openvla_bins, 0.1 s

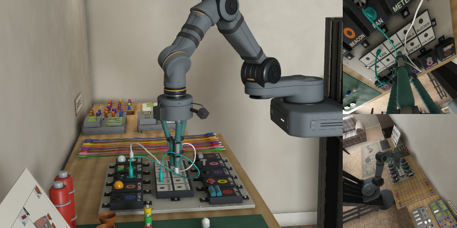R 14 141 1458, 2 96 27, -23 -26 94, 6. Camera 515, -3 -98 -21

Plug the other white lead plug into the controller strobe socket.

128 128 128 128 128 127 46
